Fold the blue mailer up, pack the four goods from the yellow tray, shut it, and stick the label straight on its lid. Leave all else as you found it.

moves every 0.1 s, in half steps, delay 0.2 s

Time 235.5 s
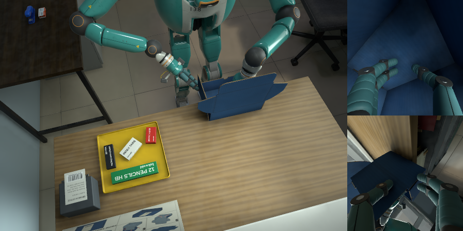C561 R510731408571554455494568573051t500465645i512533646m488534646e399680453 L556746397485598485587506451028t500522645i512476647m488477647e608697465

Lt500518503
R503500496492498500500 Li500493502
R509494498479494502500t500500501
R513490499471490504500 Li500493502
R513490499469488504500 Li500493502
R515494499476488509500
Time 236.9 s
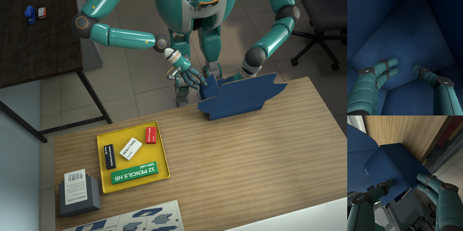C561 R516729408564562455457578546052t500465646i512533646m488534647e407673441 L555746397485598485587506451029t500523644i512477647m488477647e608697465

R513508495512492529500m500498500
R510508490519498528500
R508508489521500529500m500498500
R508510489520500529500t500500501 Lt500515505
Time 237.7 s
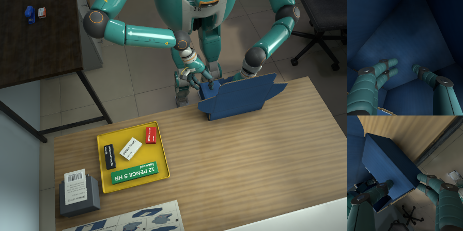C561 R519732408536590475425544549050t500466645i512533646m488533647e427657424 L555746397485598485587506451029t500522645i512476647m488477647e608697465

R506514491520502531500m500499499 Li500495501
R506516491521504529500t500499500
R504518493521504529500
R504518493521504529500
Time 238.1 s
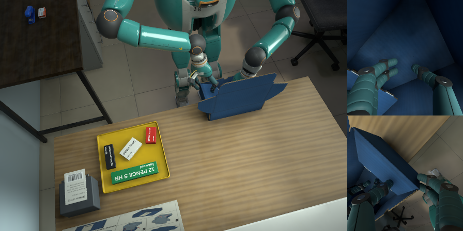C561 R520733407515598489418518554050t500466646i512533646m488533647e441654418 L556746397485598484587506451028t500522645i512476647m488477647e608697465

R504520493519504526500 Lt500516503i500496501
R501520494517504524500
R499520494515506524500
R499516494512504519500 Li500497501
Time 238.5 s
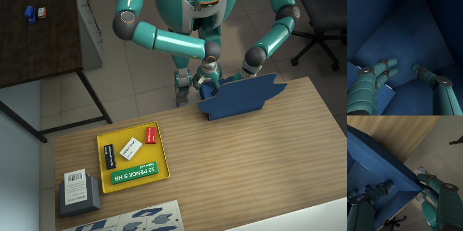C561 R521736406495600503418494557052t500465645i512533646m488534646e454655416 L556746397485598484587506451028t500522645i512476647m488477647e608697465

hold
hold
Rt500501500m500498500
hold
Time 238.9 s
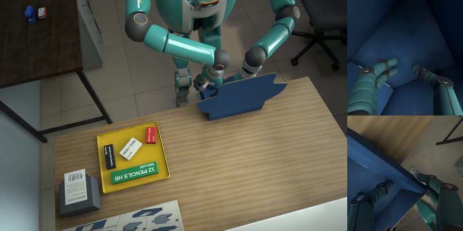C561 R521738406483598512420479557052t500465645i512533646m488534646e463657416 L555746397484598485587506451029t500523644i512476647m488477647e608697465

R494504501500498500500m500498501 Li500497501
R482500506496494497500t500502500
R478500508491486494500 Lt500515504i500498501
R484502501488478491500m500501500
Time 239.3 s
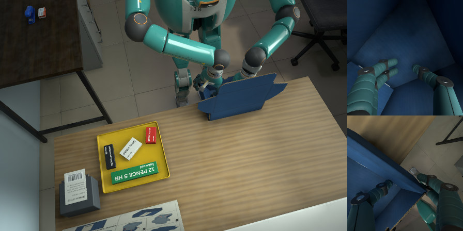C561 R520738407483598511420480556052t500464646i512533646m488533647e460656416 L555746397484598485587506451029t500523644i512476647m488477647e608697465

R491506494486474491500t500504500
R494508491484474490500
R494508489484472488500t500505500
R494506489484472488500 Li500499501
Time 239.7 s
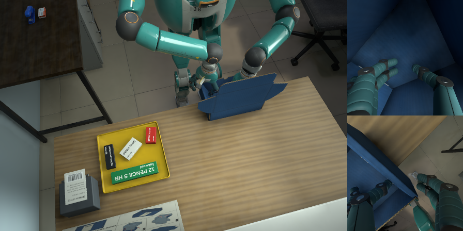C561 R517738407488599500411490545052t500464646i512533646m488533647e455655416 L555746397484598485587506451029t500523644i512476647m488477647e608697465

R495506487482474488500
R497506487482472488500
R499506484481474492500t500504499i500499500m500498499
R503506478474480497500t500509498i500494500m500494499
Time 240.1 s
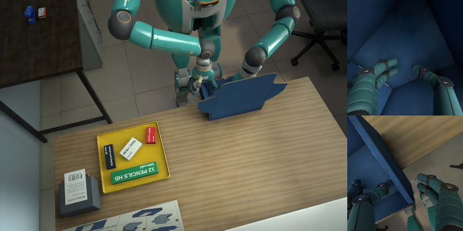C561 R517739405499599485404503527050t500466646i512533646m488533647e448654417 L555746397484598485587506451029t500523644i512476647m488477647e608697465

R506504473469482500500t500515496i500489498m500489498 Lt500514504
R508504473469482502500t500518495i500487498m500487498
R508502471469484502500t500497501i500501501m500501501 Li500500502
R506504471469484502500t500492502
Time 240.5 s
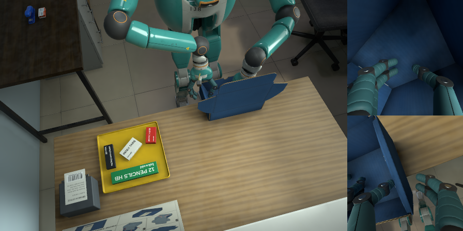C561 R517740401506595468401509508040t500471645i512529646m488528646e446654417 L555746397484598485587506451029t500523644i512476647m488477647e608697465

R505502466467486503500t500493503i500504502m500505502 Li500500501
R508500463464486505500t500498501
R509498459462486506500i500499500m500499500 Lt500513504
R507498458460488508500t500503500
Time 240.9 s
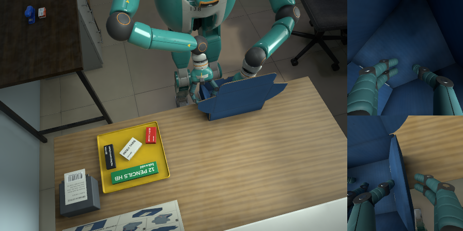C561 R519739395510584447401508494043t500468646i512528647m488528647e448656417 L555746397484598485587506451029t500523645i512477647m488477647e608697465

R507498458459488510500
R507498457459488510500t500504500
R505500466468492506500t500505500 Lt500513504
R502502482485496503500t500505499
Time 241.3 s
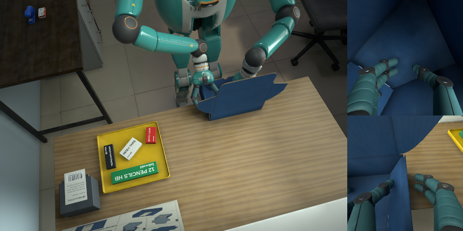C561 R521738386512565425402499482042t500468646i512527647m488527647e452659417 L555746397484598485587506451029t500523645i512477647m488477647e608697465

hold
Rt500504499
Rt500504499
R497504495
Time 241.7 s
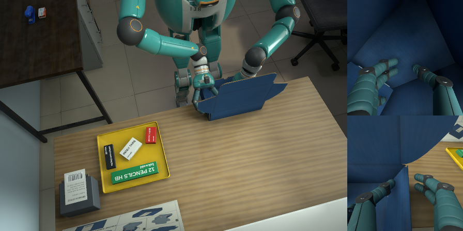C561 R522737382514554417403493479039t500471646i512527647m488527647e455661417 L555746397484598485587506451029t500523645i512476647m488477647e608697465

R497504493 Li500501500
Rt500502500i500494500m500495500
Rt500501500
R497504495i500494500m500495500
Ri500494500m500495500
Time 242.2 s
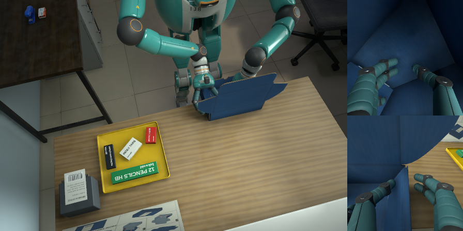C561 R522737382514554417403493479036t500471646i512524647m488524647e455661417 L555746397485598485587506451029t500523645i512476647m488477647e608697465

Ri500494500m500495500 Lt500513503i500501499
Ri500494500m500495500
Ri500494500m500495500
Ri500494500m500495500
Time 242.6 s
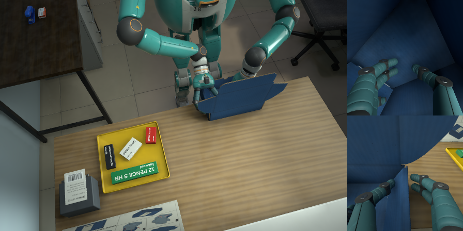C561 R522737382514554417403493479031t500470646i512518647m488520647e454661417 L555746397485598484587506451029t500522645i512476647m488477647e608697465

Ri500494500m500495500
Ri500494500m500494500 Li500502500
Ri500497500m500494500
Ri500499499m500494500
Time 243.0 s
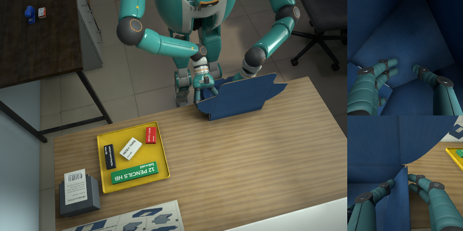C561 R522737382514554417403493479026t500470646i512512647m488514647e454661417 L555746397485598484587506451029t500522644i512476646m488477647e608697465

Rm500494500
Rm500494500
Rt500512496i500490496m500493496 Li500502501
Rt500523492i500482493m500486492 Lt500513504
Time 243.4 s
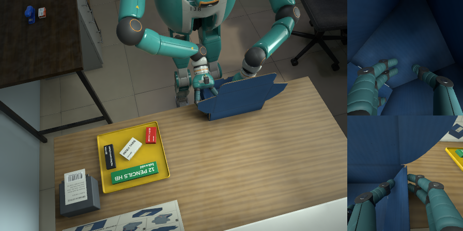C561 R521737382514554417402493479023t500470646i512511647m488509647e454661417 L555746397485598484587506451029t500522644i512476646m488477647e608697465

Rt500531487i500477489m500480488 Li500503501
Rt500520493i500483493m500485492
R502502498501500494500t500520493i500483492m500484492
R502502498505500487500t500522492i500481491m500482491 Li500502500
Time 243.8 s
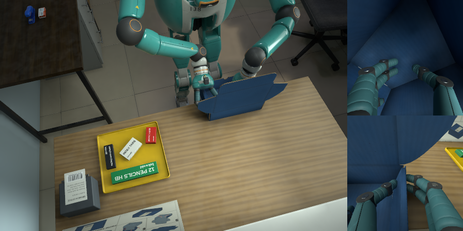C561 R521737381514554417402493479013t500477644i512507646m488506646e454661417 L555746397485598485587506451029t500523645i512477647m488477647e608697465

R500502498506498483500t500525489i500479489m500480489
R500502498504498480500t500519493i500484493m500483492
R502502498504500480500
R502502498506500479500t500522491i500483492m500481490 Lt500512504
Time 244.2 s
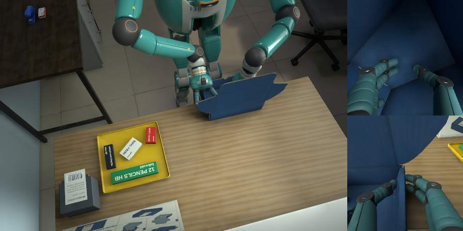C561 R521737381519555418402503479012t500477644i512506646m488506646e451662418 L555746397484598485587506451029t500523645i512477647m488477647e608697465

R502502498506500479500t500525489i500482490m500479488
R502502498505500478500i500483491m500478488
R502502498504498482500
Ri500485492 Lt500512504i500502500
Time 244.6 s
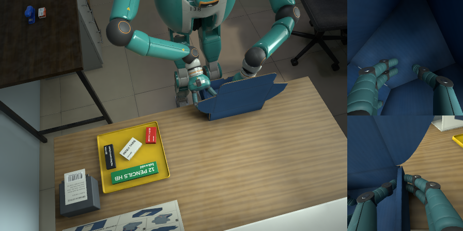C561 R521737381527554420404518480011t500477644i512504645m488507646e445663419 L555746397485598485587506451029t500523645i512477647m488477647e608697465

hold
hold
R504502499501500494500
R504502499502500488500
R504502499505500487500
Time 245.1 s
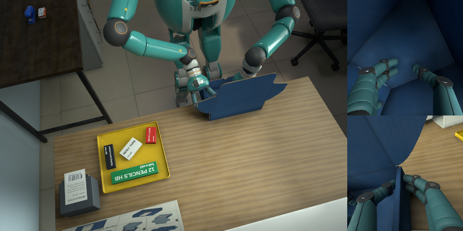C561 R520737381530553421405523479011t500477644i512503645m488507646e442664420 L555746397485598485587506451028t500523645i512477647m488477647e608697465

R504502499505500487500i500486493m500477487
R504502499502500490500
hold
Li500502499
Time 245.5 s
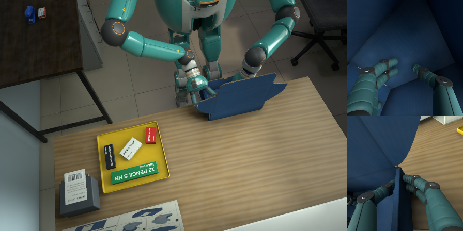C561 R520737381534552422407530480011t500477644i512503645m488508646e439665421 L555746397485598485587506451028t500523645i512477647m488477647e608697465

Ri500488493m500476487
hold
R504502499501500494500
R504502499502500490500 Li500499501
R504502499503500486500
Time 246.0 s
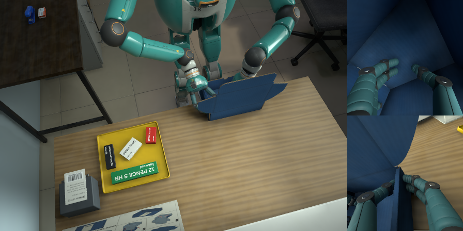C561 R520737381534552422407531480011t500477644i512502645m488508646e439665421 L556746397485598484587505451027t500522645i512478646m488477647e608697465

R504502499504500489500
R506502499504500493500i500489495m500475486
R506502499501500494500 Lt500514503i500498500
hold
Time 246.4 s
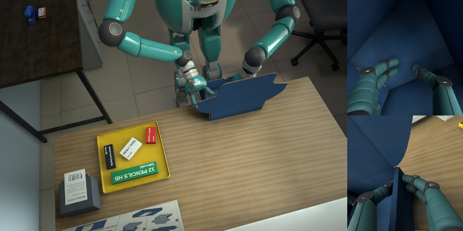C561 R520737381537551422409537481010t500478644i512502644m488508646e437666422 L556746397485598484587505451027t500522645i512479646m488477647e608697465

Li500497501
hold
Lt500514504
Li500496502
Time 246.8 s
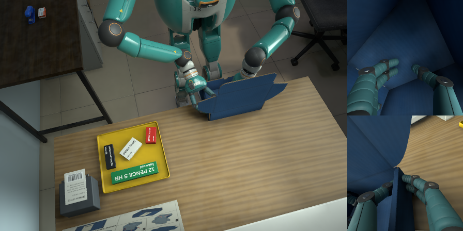C561 R520737381537551422409537481009t500478644i512501645m488508646e437666422 L556746397485598484587505451027t500522644i512479646m488477647e608697465

hold
R506502501500500498500t500516494i500494497m500482492
R506500501499500504500t500504499i500499499m500496498 Li500495502
R504500501498500512500t500499500i500501500m500501500
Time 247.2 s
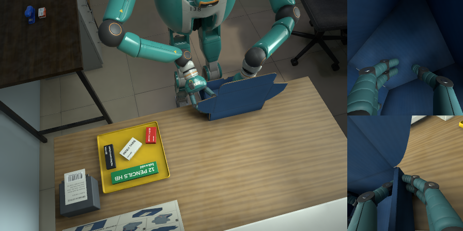C561 R520737381537551422409537481009t500478644i512501645m488508646e437666422 L556746397485598485587506451027t500522644i512479646m488477647e608697465

R504500503497500514500t500497500i500502500m500502500 Lt500515504i500494502
R502500502497500516500t500496500i500502500m500503500
R502500502499500516500t500494500i500506500m500507500
R500502498500500518500i500518500m500513500 Li500493502
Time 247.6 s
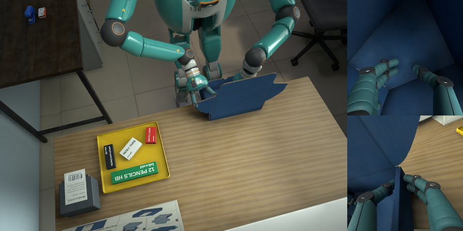C561 R520737382533552421406529480014t500476645i512505646m488510646e439665421 L556746397485598485587506451027t500522644i512479646m488477647e608697465

R503510496504500521500t500499500i500520500m500511500
R505514497509500526500t500502501i500514501
R505516497513500527500t500505501i500505501 Li500492502
R505516495513500527500t500504501 Lt500515505
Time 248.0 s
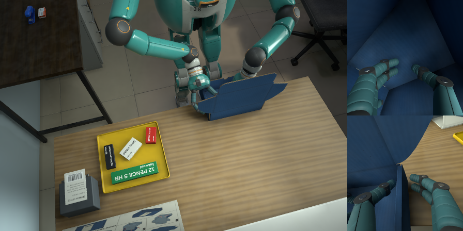C561 R520738382525557422403515480032t500472645i512520646m488521646e444663419 L556746397485598485587506451027t500522644i512479646m488477647e608697465

R505516495511498527500t500502500
R505514497511498525500 Lt500516505
R503510496507500514500 Li500493502
Lt500516504i500495502
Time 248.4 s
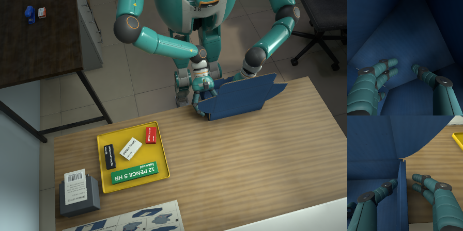C561 R521741382513568427402497479030t500476646i512523647m488523646e453658417 L556746397485598484587506451028t500522645i512476647m488477647e608697465

hold
Ri500495500m500496500
Lt500516504
Ri500495500 Li500496502
Ri500495500m500496500 Li500496501
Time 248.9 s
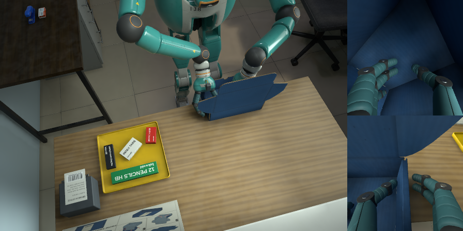C561 R521741382510569429402493480030t500475645i512522647m488522646e455657417 L556746397485598485587506451029t500522645i512476647m488477647e608697465

Ri500495500m500496500
Ri500495500 Lt500516503i500496501
Ri500495500m500496500 Li500497501
Ri500495500m500496500
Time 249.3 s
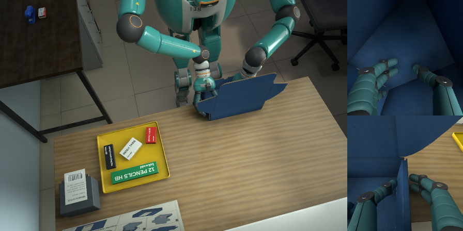C561 R521741382510569429402493480024t500475645i512516647m488518646e455657417 L556746397485598485587506451029t500522645i512476647m488477647e608697465

Ri500495500m500496500
Ri500495500m500496500 Li500497501
Ri500495500m500496500
Ri500500499m500496500
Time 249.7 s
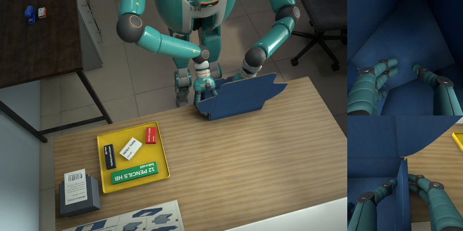C561 R521741382510569429402493480020t500475645i512510647m488513646e455657417 L555746397484598485587506451029t500523645i512476647m488477647e608697465

Rm500496500
Rm500496500 Li500497501
Rm500496500 Li500498501
Rt500503499i500498499m500499499 Lt500515504
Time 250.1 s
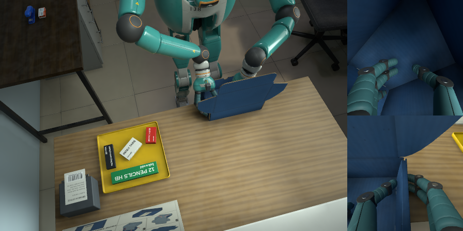C561 R521741382510569429402493480017t500475645i512510647m488509646e455657417 L555746397484598485587506451029t500523645i512476647m488477647e608697465

Rt500514496i500490496m500491496
Rt500524490i500483492m500484491
R500502498500500498500t500528487i500479490m500480489
R498502498502500490500t500526488m500480489
R500500498504500482500i500480491m500480490
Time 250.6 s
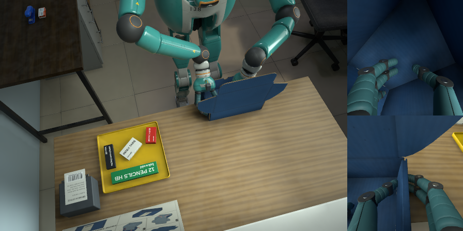C561 R521742382510569429402493480011t500479644i512508646m488507646e455657417 L555746397485598485587506451029t500523645i512476647m488477647e608697465

R502498500506500479500t500519491i500481491m500480490
R502496500506498479500 Li500499501
R502496498505498478500t500520491 Lt500514504
R504496499504498480500
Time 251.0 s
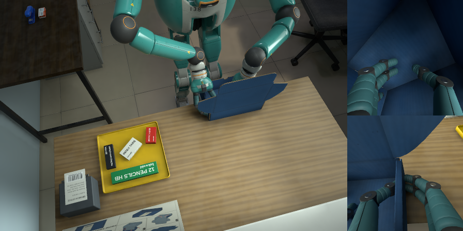C561 R520742382518570431402506480004t500484643i512504645m488505645e450658417 L555746397485598485587506451029t500523645i512476647m488477647e608697465

R504494501503500486500t500521490i500485492m500480489
hold
hold
R506494499494502507500t500520491i500487493m500482491
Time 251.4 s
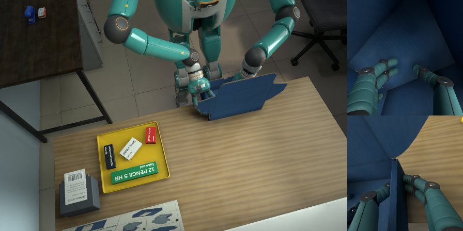C561 R520742382525569432403516481004t500483644i512503645m488505645e444659418 L555746397485598485587506451029t500523645i512476647m488477647e608697465

R506496499489506514500t500517492i500490494m500485492 Li500500501
R504496501488508518500t500514494i500491495m500486493
R504496501488508520500t500512495i500492496
R502498498488510520500t500511496m500487494
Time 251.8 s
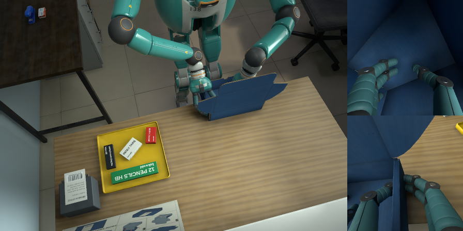C561 R520742382518567428402508483004t500483644i512503645m488505645e448660418 L555746397485598485587506451029t500523645i512476647m488477647e608697465

R500498498488510518500t500510496i500492496m500488494
R500502498488506510500m500489495 Lt500513504
R500506498489502502500t500510496i500493496m500491495
R500510498490500500500
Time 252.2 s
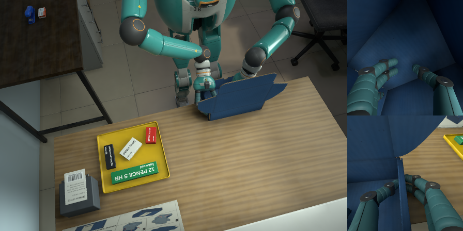C561 R520741382505563422401493489005t500482644i512504645m488504645e457661417 L555746397484598485587506451029t500523645i512476647m488477647e608697465

R500514498488500499500m500491496
R498518498t500511496i500491496m500490495 Li500501500
R498524498490500498500
R498528498
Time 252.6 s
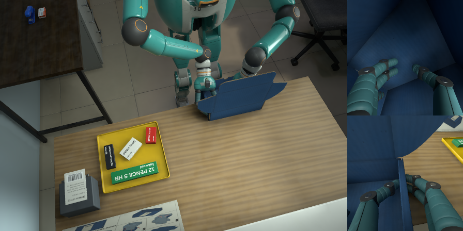C561 R520741382504560420401493489005t500482644i512504645m488504645e459662417 L555746397484598485587506451029t500523645i512477647m488477647e608697465

R498532500m500491497
hold
Lt500512504
hold
hold
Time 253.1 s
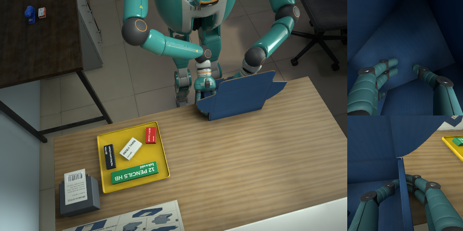C561 R521742382504561421401493489005t500483644i512504645m488504646e459663418 L555746397485598484587506451029t500523645i512477647m488477647e607697465

R496516497t500516493i500487494m500486493 L504498499
R496502497t500517493m500485493 L504462499504500503500t500513504i500499500m500499500
R498500498t500518492i500486493m500485492 L507424497497504504500t500510502
R498500498 L504396501489512502500t500497499
Rm500486493 L515402507487514501500t500492497m500499500
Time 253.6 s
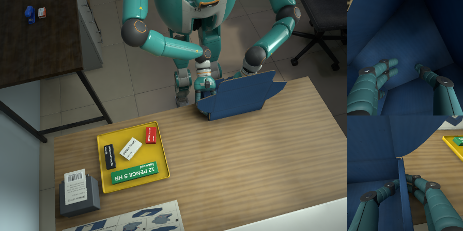C561 R520742382505561421401493489004t500483644i512504645m488504646e458663417 L556743397485598486587506451038t500532648i512477647m488477647e609697465

L530414512487514501500t500491497e535474507
R500508502 L557442518490512500500
R498508498 L583468526490512500500
R494508478 L594480530489514502500
